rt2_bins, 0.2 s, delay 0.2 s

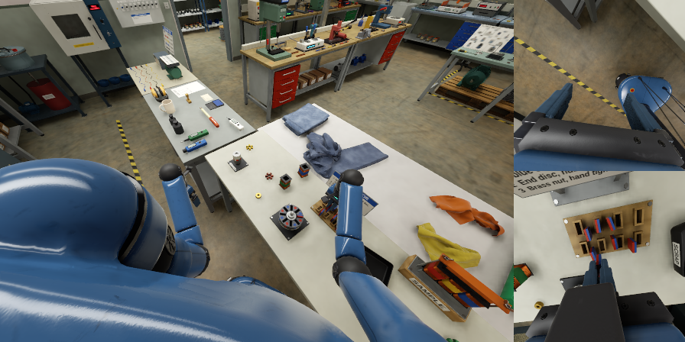R 587 -143 119, 1 0 -100, -51 -86 -1, 8. L 342 495 131, 5 4 -100, -7 -100 -5, 94. Base. Camera 100 30 862, 57 25 -78, 40 -92 0

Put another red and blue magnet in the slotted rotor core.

0 111 167 129 128 128 128 254 128 128 128 128 128 128 0 128 128 128
